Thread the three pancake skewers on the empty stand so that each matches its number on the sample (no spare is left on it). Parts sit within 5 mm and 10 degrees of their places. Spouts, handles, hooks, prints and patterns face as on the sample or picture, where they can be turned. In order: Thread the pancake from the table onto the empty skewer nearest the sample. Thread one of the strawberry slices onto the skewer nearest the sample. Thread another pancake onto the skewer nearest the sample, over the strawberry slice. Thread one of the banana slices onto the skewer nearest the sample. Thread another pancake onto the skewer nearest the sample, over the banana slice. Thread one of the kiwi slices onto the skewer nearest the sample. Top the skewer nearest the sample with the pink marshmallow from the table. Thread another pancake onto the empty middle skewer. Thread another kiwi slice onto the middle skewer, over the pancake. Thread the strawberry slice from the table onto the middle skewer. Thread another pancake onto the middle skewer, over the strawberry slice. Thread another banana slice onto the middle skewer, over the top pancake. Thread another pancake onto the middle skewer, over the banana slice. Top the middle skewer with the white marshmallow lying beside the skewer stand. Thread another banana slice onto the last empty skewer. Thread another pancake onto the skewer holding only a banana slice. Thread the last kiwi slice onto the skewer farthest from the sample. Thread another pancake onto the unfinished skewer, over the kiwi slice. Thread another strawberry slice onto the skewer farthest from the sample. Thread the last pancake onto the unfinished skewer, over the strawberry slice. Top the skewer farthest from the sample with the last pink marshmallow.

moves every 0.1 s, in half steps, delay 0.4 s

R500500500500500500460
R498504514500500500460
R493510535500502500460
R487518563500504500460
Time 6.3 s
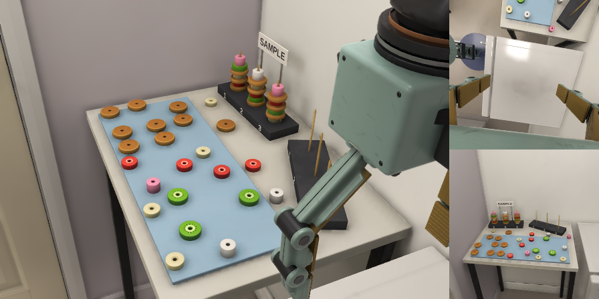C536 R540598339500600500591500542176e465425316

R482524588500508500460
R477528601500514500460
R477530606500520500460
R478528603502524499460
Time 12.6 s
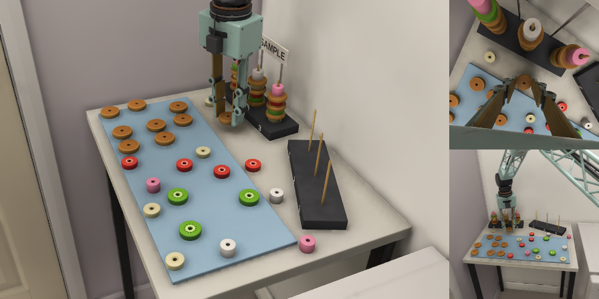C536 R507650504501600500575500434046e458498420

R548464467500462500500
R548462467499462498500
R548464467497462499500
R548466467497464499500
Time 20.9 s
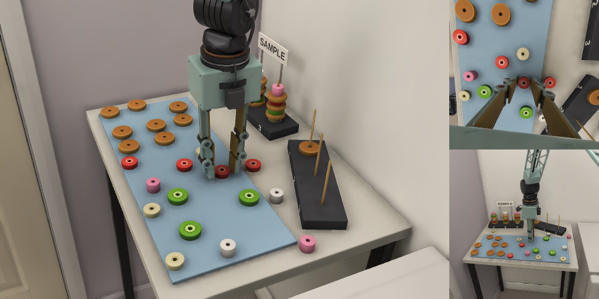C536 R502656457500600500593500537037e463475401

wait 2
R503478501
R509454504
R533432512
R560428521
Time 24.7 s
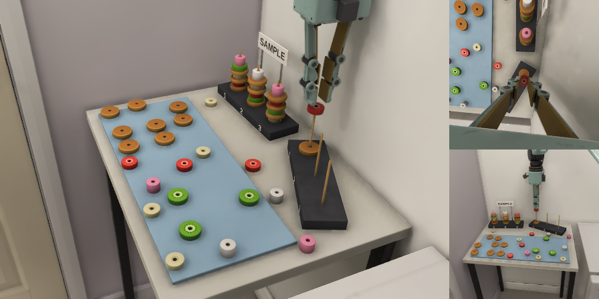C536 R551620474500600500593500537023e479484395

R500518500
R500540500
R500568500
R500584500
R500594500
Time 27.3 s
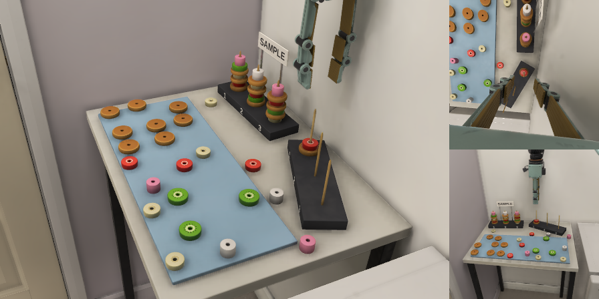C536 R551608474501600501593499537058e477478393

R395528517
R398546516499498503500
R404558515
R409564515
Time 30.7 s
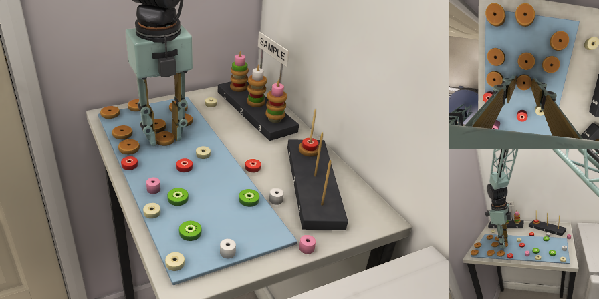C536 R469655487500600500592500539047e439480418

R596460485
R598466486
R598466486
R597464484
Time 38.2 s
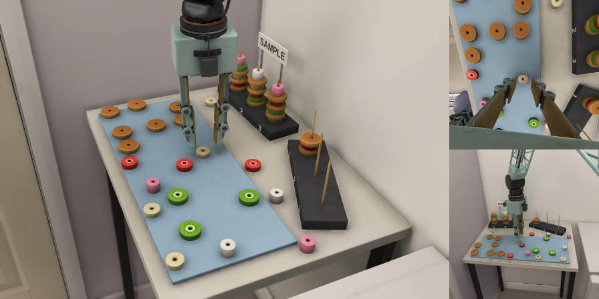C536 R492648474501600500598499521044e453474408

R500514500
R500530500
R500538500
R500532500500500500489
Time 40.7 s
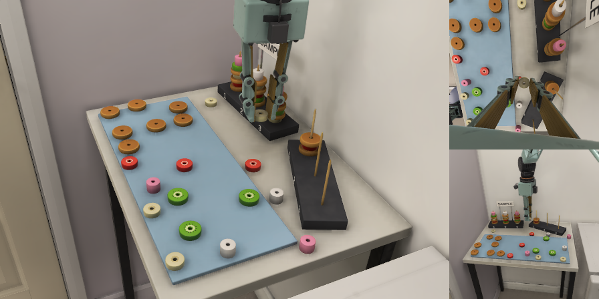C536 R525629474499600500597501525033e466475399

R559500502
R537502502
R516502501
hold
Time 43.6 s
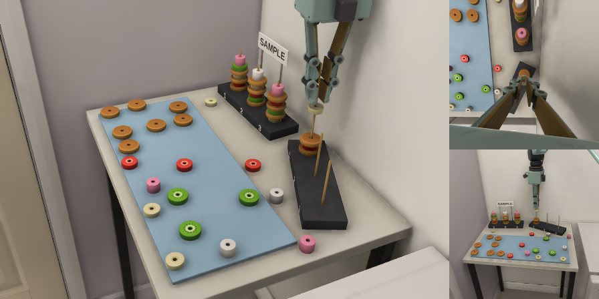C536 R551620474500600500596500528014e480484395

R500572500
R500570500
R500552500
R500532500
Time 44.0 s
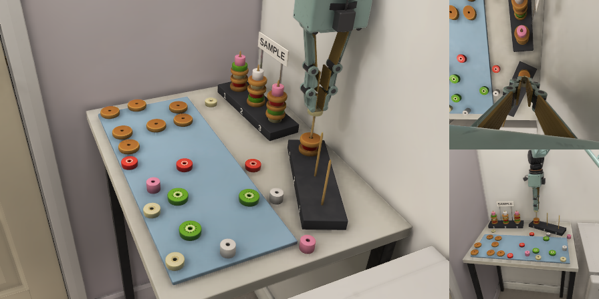C536 R551626474499600500596501528014e481487397

R500516500
hold
hold
hold
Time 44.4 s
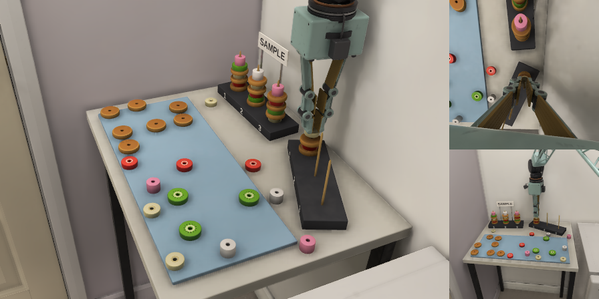C536 R551639474499600500596501528014e483494399

R500476500500500500540
R500446500500500500540
R500410500500500500540
R500394500500500500537
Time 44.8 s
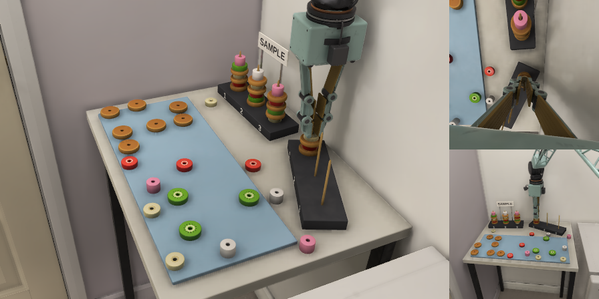C536 R551641474500600500596500528014e483495400

R500388500
R500392500
R495412503
R482436509
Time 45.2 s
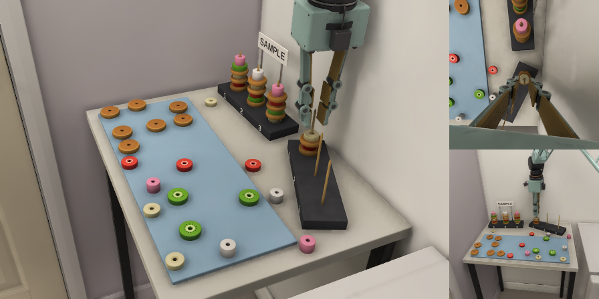C536 R551631474500600501596500528035e481489397

R450466525498506501500
R419488539498512501500
R400508546498516501500
R400520546498522501500
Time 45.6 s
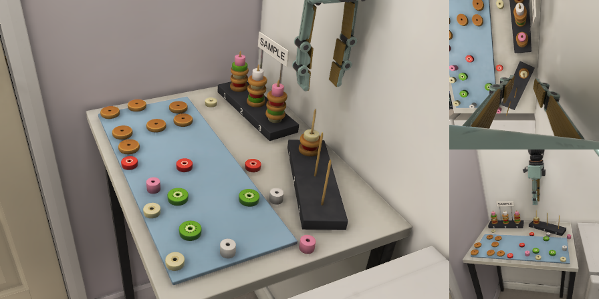C536 R551609474501600501596499528058e477478393

R404538544498524501500
R409554541501524502500
R412566540501524502500
R416568538501524502500
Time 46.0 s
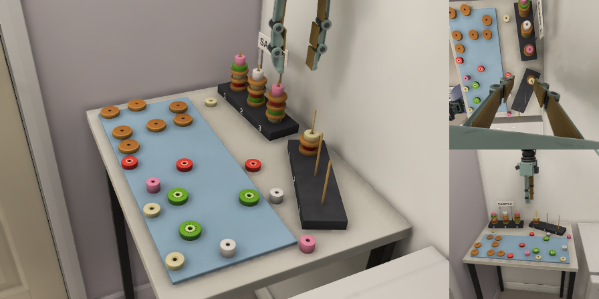C536 R536605481500600501598499521058e468473396

R417570540501524502500
R418572537501524502500
R418570537501524502500
R418570537501524502500
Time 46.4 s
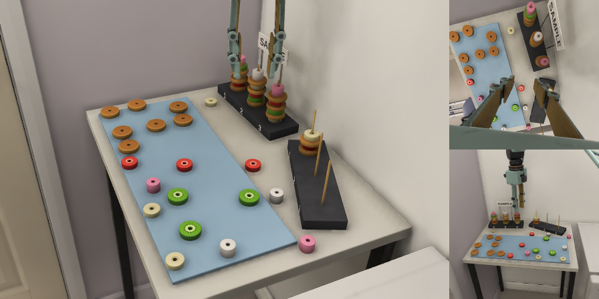C536 R516615490501600500600499502058e459474404

R418570537503524501500
R420570536503522501500
R433556532503514501500
R449544523503508501500
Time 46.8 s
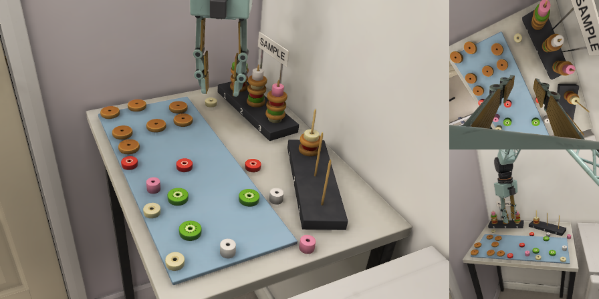C536 R499630498500600499599499484058e451480413

R471524514
R487510505
R498502501
R500500500501500502500
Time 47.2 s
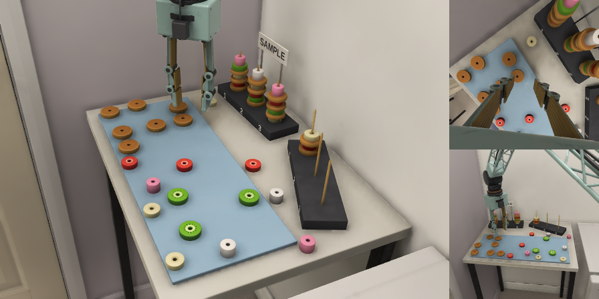C536 R482645506501600499595499469058e443488421

hold
hold
R500516500
R500530500
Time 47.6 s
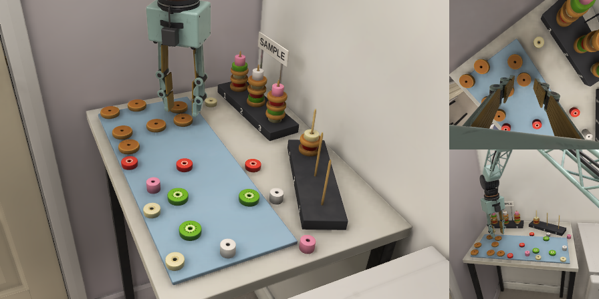C536 R478648508501600500595500468058e441489423

R500538500
R500530500500500500488
R500518500
hold
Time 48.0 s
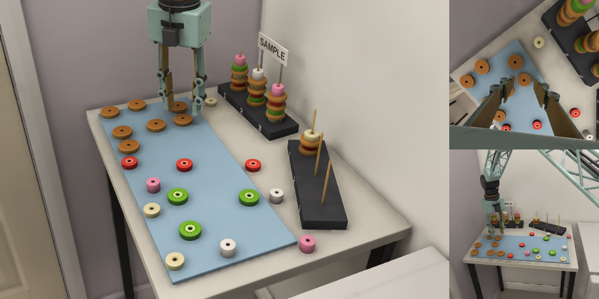C536 R478649508500600500595500468058e442490423

hold
R500500500
hold
hold
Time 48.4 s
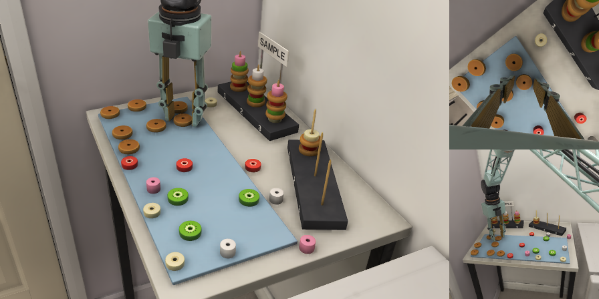C536 R478655508500600500595500468053e443494425

hold
hold
R500500500500500500503
hold
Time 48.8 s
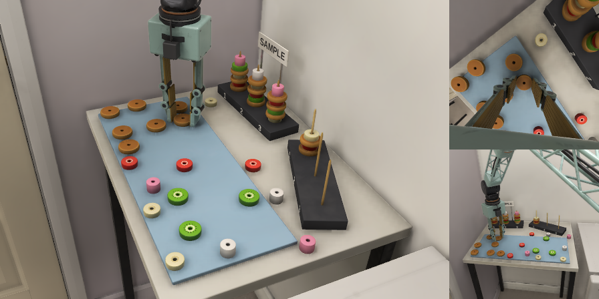C536 R478655508500600500595500468046e443494425

hold
R500500500500500500495
hold
hold
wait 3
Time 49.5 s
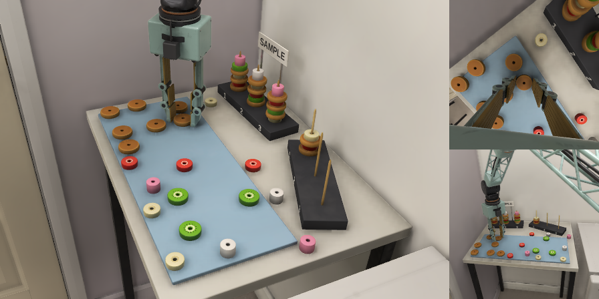C536 R478655508500600500595500468049e443494425

hold
R502478499
R511454495500498500500
R537438481500494500500
R565440469500490500500
R586450461498482501500
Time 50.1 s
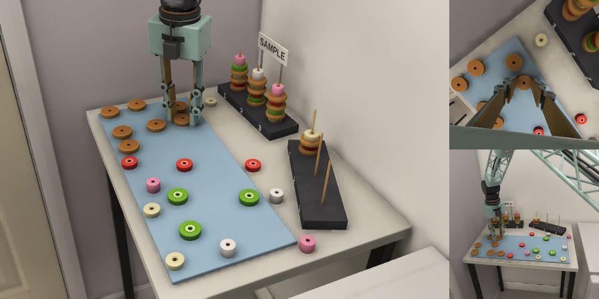C536 R478655508500600500595500468045e443494425

R596456459498476501500
R598462455498474501500
R598462455500472500500
R598460455500472500500
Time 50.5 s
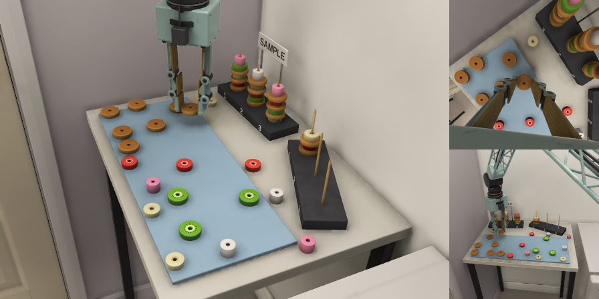C536 R485645504500600500596500472045e445487420

R599460457499472498500
R598462455499474498500
R596460456499474498500
R596464456499474498500
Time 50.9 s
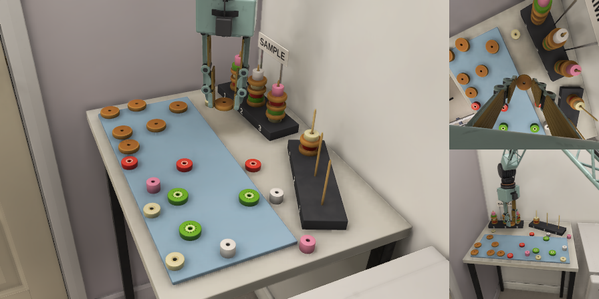C536 R506636495499600501600501490045e457483412

R596468456499474498500
R593478458499478498500
R584488462499484498500
R563498473
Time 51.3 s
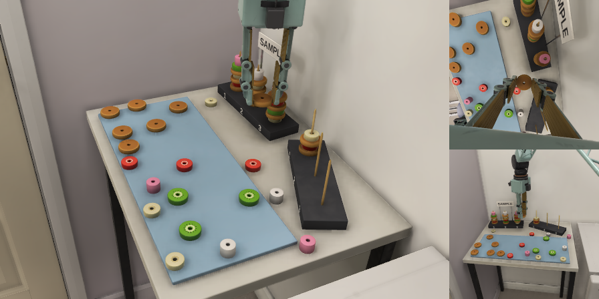C536 R526627486499600501599501511045e467482404

R538502483
R516502492
R505500497498500496500
R500500500
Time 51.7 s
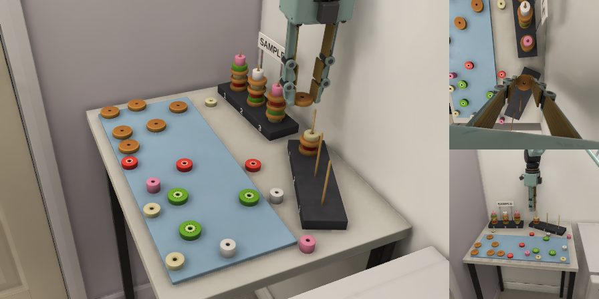C536 R546622477499600501596501527045e478484397

hold
hold
hold
R498510501
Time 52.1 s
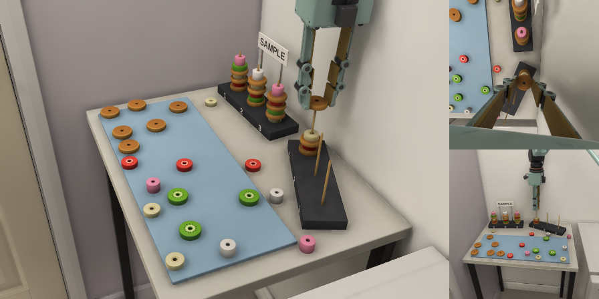C536 R551622474499600500596501528045e480486396

R500520500
R500524500
R500518500500500500510
R500510500
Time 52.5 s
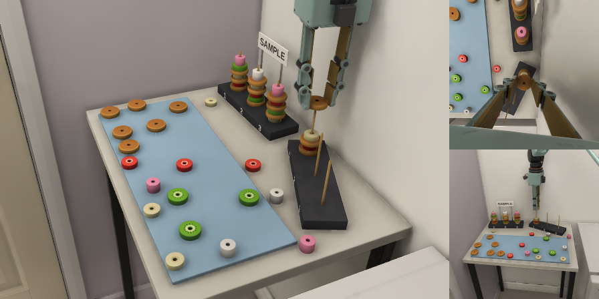C536 R551622474500600500596500528045e480485396

R500506500
hold
R500494500
R500478500
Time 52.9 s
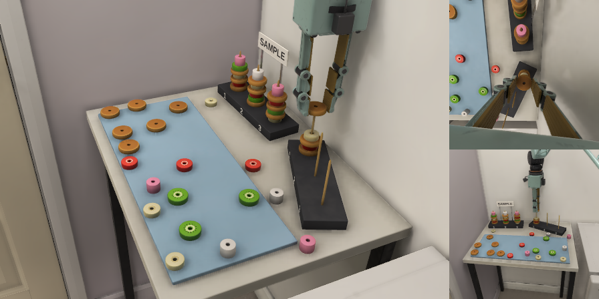C536 R551626474500600500596500528049e481487397

R500460500500500500473
R499462498
R500480500
hold
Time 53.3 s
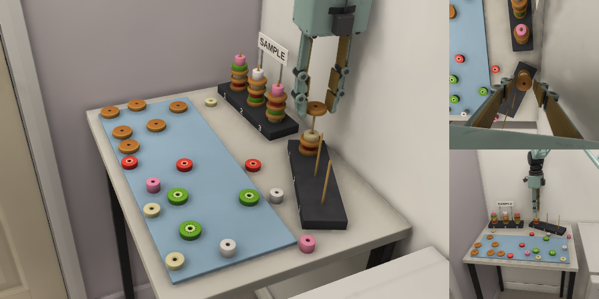C536 R551626474500600500596500528055e481488397

hold
hold
R500500500
hold
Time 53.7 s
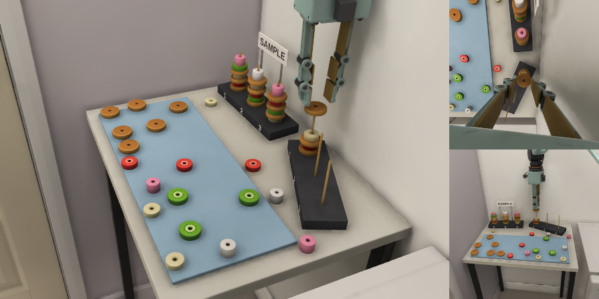C536 R551620474500600500596500528036e479484395

hold
R500520500
R500542500
R500568500
R500576500
R500568500
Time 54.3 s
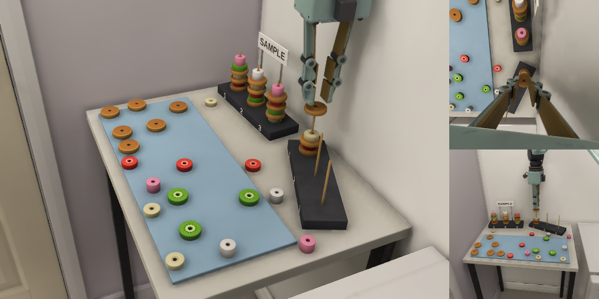C536 R551620474500600500596500528028e480484396

R500548500
R500522500
hold
hold
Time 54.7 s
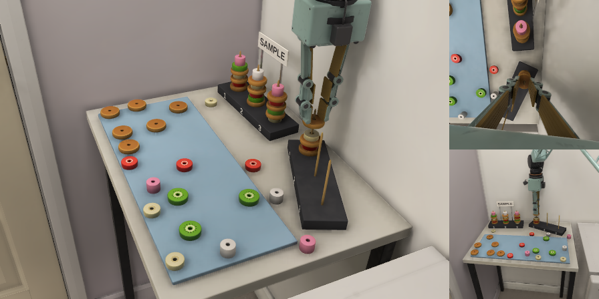C536 R551633474499600499596501528028e482490398

hold
R505492484
R509482464
R501482448502494499500
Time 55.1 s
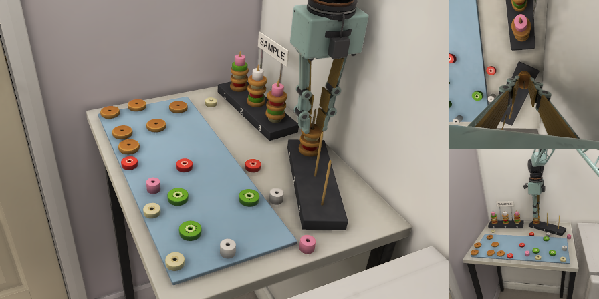C536 R551638474500600500596500528028e483493399

R484494441500488500500
R460512442498478501500
R440520443498468501525
R430524446498464501500
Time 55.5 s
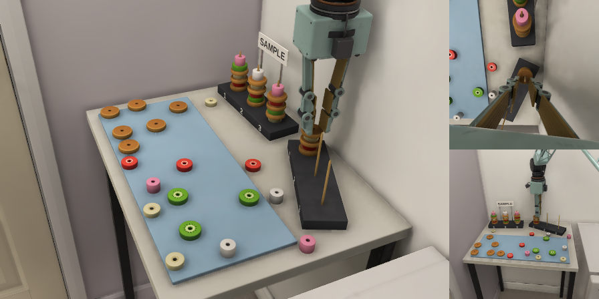C536 R552635469500600500596500528028e483491397

R427524445498464501500
R430524446496464502500
R428524447496464502500
R431524447497464504500
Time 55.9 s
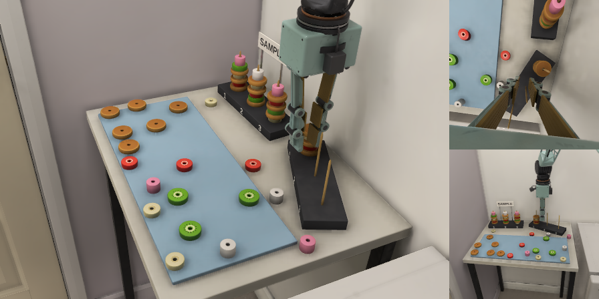C536 R543638457501600501589499545028e480480391

R433524447497466504500
R443520455497474504500
R456516466497484504500
R475510481
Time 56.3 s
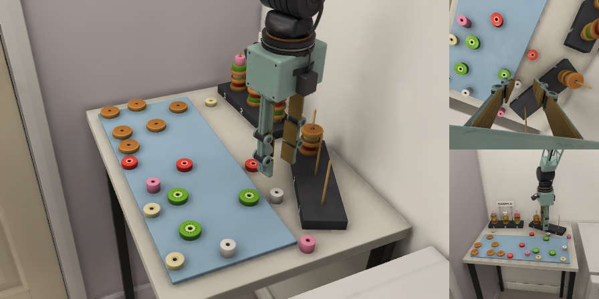C536 R527644446501600501574498567053e475471388

R489504492
R497500499498500501500
hold
hold
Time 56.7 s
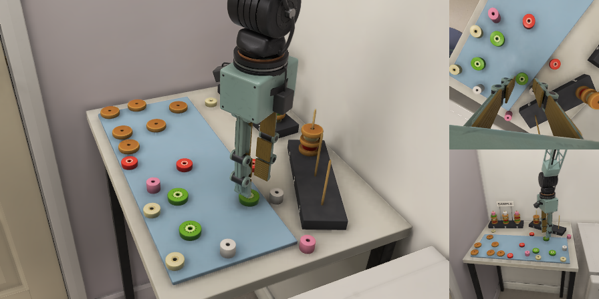C536 R517648437501600501561499579053e471466387

hold
R500514500
R500530500
R500538500
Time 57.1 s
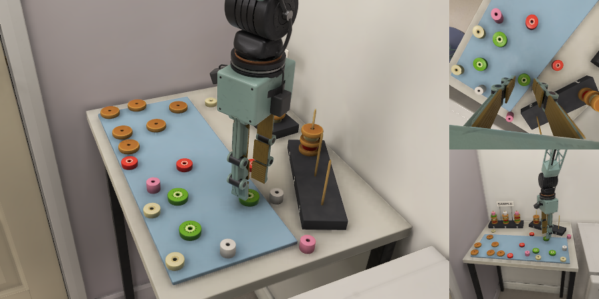C536 R516648436500600500561500579053e471466387

R500532500500500500487
R500518500
R501508502
hold
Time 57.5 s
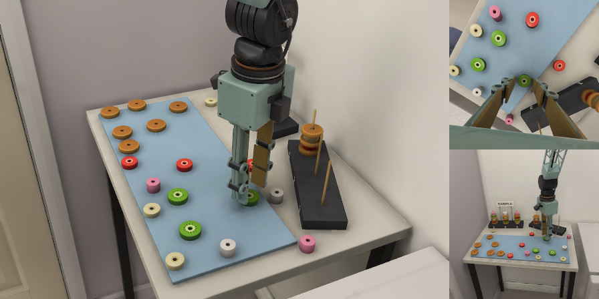C536 R516652436500600500561500579053e472468388

hold
hold
hold
R501478502
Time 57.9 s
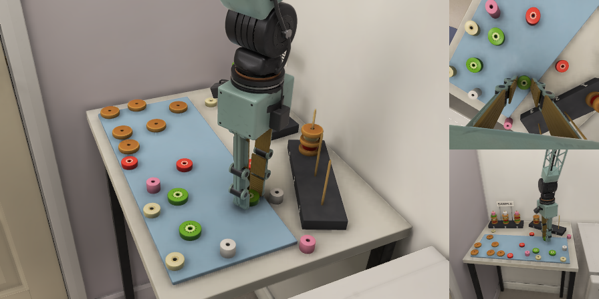C536 R516655437500600500561500579040e474471390

R507454505500502500500
R523432524500508500500
R543428545500514500500
R556432562498520501500
R563438567498524501500
